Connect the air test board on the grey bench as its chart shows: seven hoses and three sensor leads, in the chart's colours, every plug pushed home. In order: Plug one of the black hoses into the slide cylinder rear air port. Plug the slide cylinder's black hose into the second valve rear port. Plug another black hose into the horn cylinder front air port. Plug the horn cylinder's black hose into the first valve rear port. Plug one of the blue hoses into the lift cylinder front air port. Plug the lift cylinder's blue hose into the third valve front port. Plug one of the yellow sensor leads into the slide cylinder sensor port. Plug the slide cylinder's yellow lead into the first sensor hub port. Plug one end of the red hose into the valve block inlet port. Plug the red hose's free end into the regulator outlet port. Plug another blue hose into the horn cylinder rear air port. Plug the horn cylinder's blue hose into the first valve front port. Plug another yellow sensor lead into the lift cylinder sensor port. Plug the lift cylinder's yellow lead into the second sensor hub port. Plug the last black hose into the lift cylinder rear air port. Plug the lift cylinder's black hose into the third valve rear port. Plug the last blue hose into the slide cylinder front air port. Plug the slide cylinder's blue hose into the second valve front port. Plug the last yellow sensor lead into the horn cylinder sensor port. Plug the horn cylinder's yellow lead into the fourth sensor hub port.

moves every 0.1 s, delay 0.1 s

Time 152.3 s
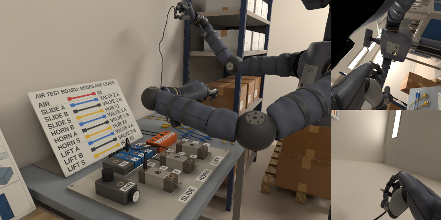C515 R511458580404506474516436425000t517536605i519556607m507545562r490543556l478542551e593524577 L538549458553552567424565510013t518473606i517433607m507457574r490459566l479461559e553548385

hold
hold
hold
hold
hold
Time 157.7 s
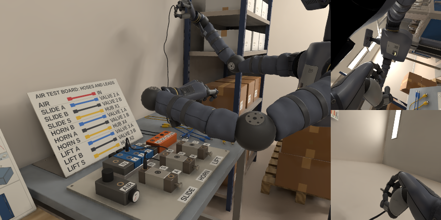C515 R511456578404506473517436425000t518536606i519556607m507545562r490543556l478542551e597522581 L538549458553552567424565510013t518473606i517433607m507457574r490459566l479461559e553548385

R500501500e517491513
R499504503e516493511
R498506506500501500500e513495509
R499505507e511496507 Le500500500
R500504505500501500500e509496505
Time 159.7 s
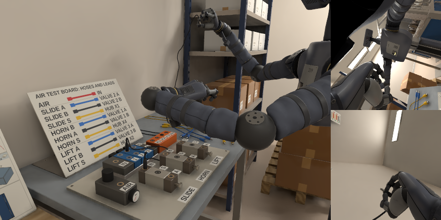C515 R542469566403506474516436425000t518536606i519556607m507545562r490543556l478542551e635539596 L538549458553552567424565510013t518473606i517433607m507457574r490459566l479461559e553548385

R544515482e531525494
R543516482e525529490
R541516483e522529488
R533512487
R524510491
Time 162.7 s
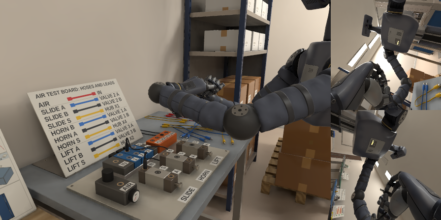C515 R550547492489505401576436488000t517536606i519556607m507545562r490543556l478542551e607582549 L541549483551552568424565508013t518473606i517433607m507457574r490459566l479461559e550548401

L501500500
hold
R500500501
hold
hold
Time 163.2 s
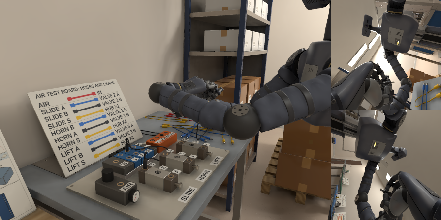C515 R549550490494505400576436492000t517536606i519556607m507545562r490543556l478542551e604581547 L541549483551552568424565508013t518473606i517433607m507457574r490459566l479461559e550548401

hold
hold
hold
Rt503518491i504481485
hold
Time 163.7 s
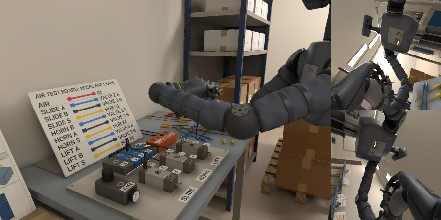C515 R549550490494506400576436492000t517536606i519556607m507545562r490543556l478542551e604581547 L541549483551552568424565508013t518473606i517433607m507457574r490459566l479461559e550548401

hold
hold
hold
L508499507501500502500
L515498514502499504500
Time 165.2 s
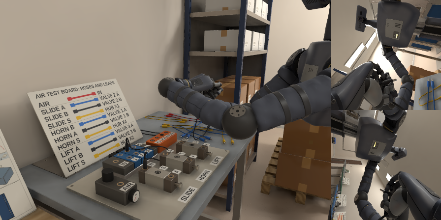C515 R549550490494506400576436492000t517536606i519556607m507545562r490543556l478542551e604581547 L548548495547553570420560508013t518473606i517433607m507457574r490459566l479461559e551550406

hold
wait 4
Lm501500500
hold
hold
L501499500e498496499
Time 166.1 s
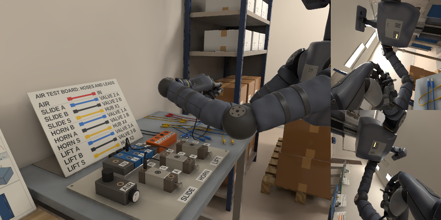C515 R549550490494506400576436492000t517536606i519556607m507545562r490543556l478542551e604581547 L548548495547553570420560508013t518473606i517433607m506456574r490459566l479461559e551550406

L501499501t500496500i500504500
Lt500495500
Li501505500
Lt500497500i501505500
Li501505500
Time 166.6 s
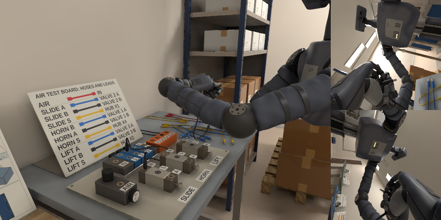C515 R549550490494506400576436492000t517536606i519556607m507545562r490543556l478542551e604581547 L548548495547553570420560508008t518469607i518437608m507456574r490459566l479461559e550549405

L501499500t499498500i500505500
Lt499497499i500505500
Li500505500
Lt501497498i501504498
Lt501488494i502511493m500500498r500500497l500500498
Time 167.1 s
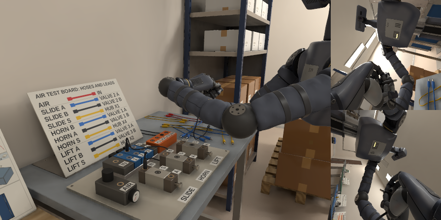C515 R549550490494506400576436492000t517536606i519556607m507545562r490543556l478542551e605581547 L549548495547553570420560508002t517467607i518443608m507456574r490459566l479461559e550549405

Lt502480488i504518487m500500497l501500497
Lt503478487i505519486m500500497r500500497
Rt503514493i503485489 L500500500m500500497r500500497l501499497
Rt501505498i501494497 Lm500500497r500500497
Rt500499500i500501500 Li505520486m500500497r500500497l500500498
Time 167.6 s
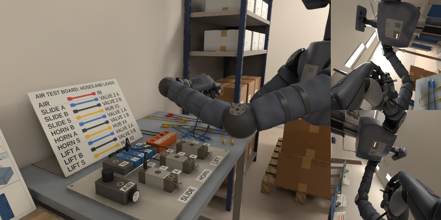C515 R549550490494506400576436492000t517535606i519556607m507545562r490543556l478542551e604581547 L549548495547553570420560508000t518465606i519444608m507456571r490459563l479461556e550549405

Rt500498500i500502500 Lm500500497r500500497l500500498
Rt500497500i500503500
Rt500496500i499503500 Lt502482490i504517489m500500497r500499497l500499498
Rt500494501i499507500m500499505r500498504l501498502 Lt502484491i504516490m500500497l500499498
Rt500496500i499506500m500498507l500499503
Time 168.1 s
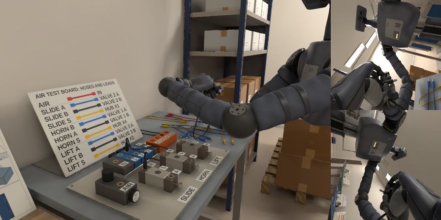C515 R549550490494506400576436492006t517532606i519559607m507545562r490543556l478542551e604581547 L549548495547553570420560508000t518465606i519444608m507456566r490459558l479460553e550549405

Rt500499500m500498508r500498507l501498506 Lm500499498r499499499l500499499
Rm499500506r500500504l500499504
R500500501t500498500i499503500m499501505r500500502
R500500511t500498500r500500502l500500502 Lt502483490i504516489r500499499
R499500521m500500502
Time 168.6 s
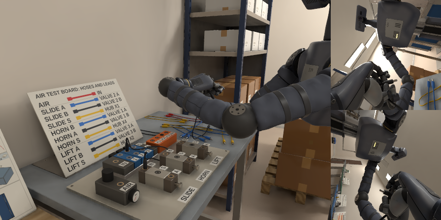C515 R549550490494506400576436492011t517528606i518566607m506543572r490541562l478540557e604581547 L549548495547553570420560508001t517465606i518444609m507455563r490458557l478458551e550549405

R497502525r500500502 Lt502482490i504517489
R495504522r500500502l500500501 Li504517488
R496503512
Rl501500501
Rr500499501
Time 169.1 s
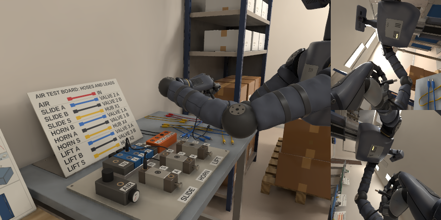C515 R547551501494505400576436492014t517526606i517568607m506543574r490541565l478539559e604579551 L549548495547553570420560508001t517465607i519444609m507455563r490457556l478458551e550549405

hold
R500501503
R498502516
R497503529500501499500
R498504528503504495500e508495519
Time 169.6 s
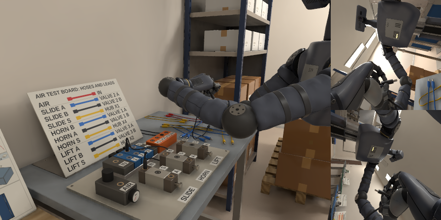C515 R547552504494506400576436492014t517526606i517568607m506543574r490540566l479539559e604578551 L549548495547553570420560508001t517465607i519444609m507455563r490457556l478458551e550549405

R500505520507508491500
R502504512508511489500
R503503507508512489500
R503503505509512488500
R503503505509513488500
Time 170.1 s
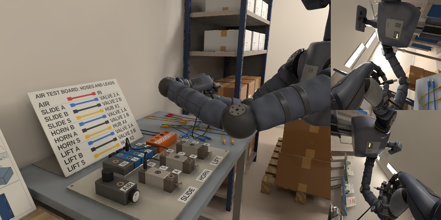C515 R546554514480519404562427473014t517526606i517568607m506543574r490540566l479539559e613578562 L549548495547553570420560508001t517465607i519444609m507455563r490457556l478458551e550549405

R503503505508513488500
R504503505508512488500
R503502505508512488500
R503503505508512489500
R503503505508512489500e522488519
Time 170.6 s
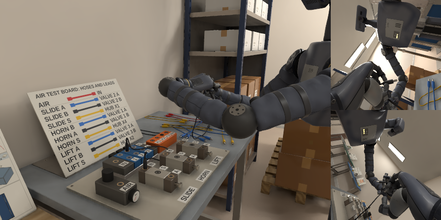C515 R547557517465541415534422448014t517526606i517568607m506543574r490540566l479539559e627577571 L549548495547553570420560508001t517465607i519444609m507455563r490457556l478458551e550549405

R502503505508512488500
R502503505509512488500
R503503504509512488500
R502502504508512489500
R502503504508512489500
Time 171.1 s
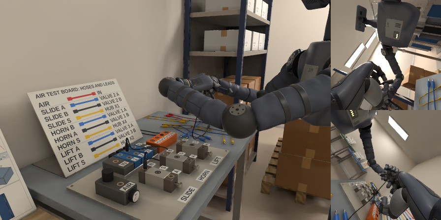C515 R548560520460562433503427431014t517526606i517568607m506543574r490540566l479539559e638569581 L549548495547553570420560508001t517465607i519444609m507455563r490457556l478458551e550549405

R502503504508512488500
R502503505508512488500
R501503505509512489500
R501503504509512489500
R501503504508512488500
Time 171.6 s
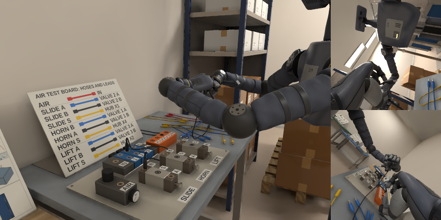C515 R549562524463580453471442424014t517526606i517568607m506543574r490540566l479539559e644556590 L549548495547553570420560508001t517465607i519444609m507455563r490457556l478458551e550549405

R501503504508512488500
R501503504509512488500
R501503504509512488500
R501503504508512488500
R500504505508513489500
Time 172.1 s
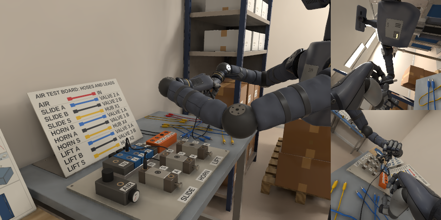C515 R550565527475594475442465426014t517526606i517568607m506543574r490540566l479539559e642545595 L549548495547553570420560508001t517465607i519444609m507455563r490457556l478458551e550549405

R500504505508513489500
R501505506508513489500
R502506507507514490500
R502507509506516491500
R502509510504517493500
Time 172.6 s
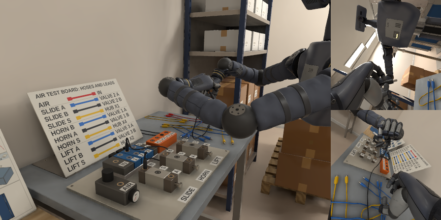C515 R551568531491599494420489441014t517526606i517568607m506543574r490540566l479539559e636544594 L548548495547553570420560508001t517465607i519444609m507455563r490457556l478458551e550549405

R503510512503518494500
R504511513502518496500
R504511514501518498500
R504511515501519499500
R505512515501519500500
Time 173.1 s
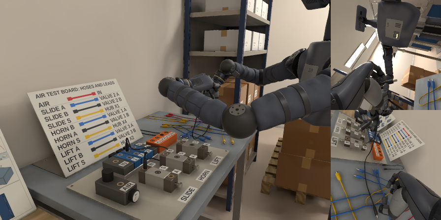C515 R553574538500600500404500471014t517526606i517568607m506543574r490540566l479539559e638543595 L549548495547553570420560508001t517465607i519444609m507455563r490457556l478458551e550549405

R505512515500519500500
R504512515500519500500
R504512515500519500500
R504513515500518500500
R504518514501517500500
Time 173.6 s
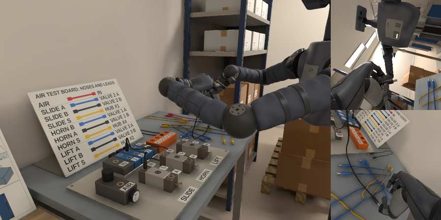C515 R556580547500600499400500508014t517526606i517568607m506543574r490540566l479539559e643543595 L549548495547553570420560508001t517465607i519444609m507455563r490457556l478458551e550549405

R504525511501515500500
R502530506500509500500
R501529502
R500518500
R500506500
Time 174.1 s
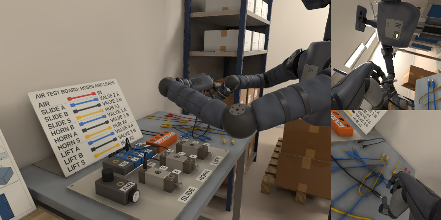C515 R557594552500600500404500529014t517526606i517568607m506543574r490540566l479539559e646547594 L549548495547553570420560508001t517465607i519444609m507455563r490457556l478458551e550549405

hold
hold
R500506498501504500500
R500514497501507500500
R500519498
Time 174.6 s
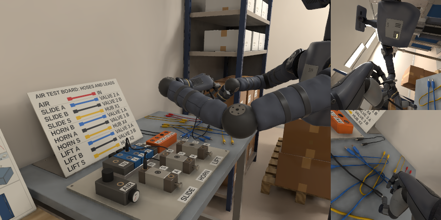C515 R557596551500600500405500531014t517526606i517568607m506543574r490540566l479539559e645549593 L549548495547553570420560508001t517465607i519444609m507455563r490457556l478458551e550549405

R501519499
R501511499
R500503500
hold
Rt500504500i500496500
